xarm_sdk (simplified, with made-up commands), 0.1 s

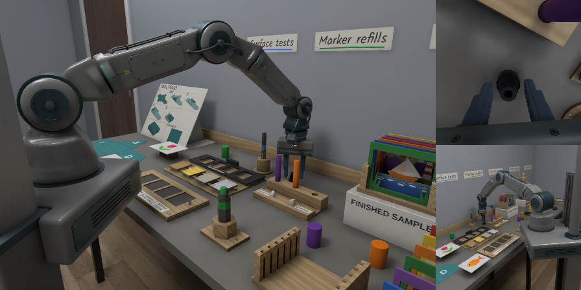R 448 -532 33, 0 0 -100, 13 99 0, 38. Base. Camera -502 -449 422, 94 17 -29, 17 -99 -2
arm.set_servo_cartesian([448.0, -532.3, 33.3, 179.9, -0.1, 172.4])
arm.set_gripper_position(297)
base.move(0.0, 0.0, 0.0)

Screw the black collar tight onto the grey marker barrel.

arm.set_servo_cartesian([448.4, -532.7, 28.1, 180.0, 0.0, 172.4])
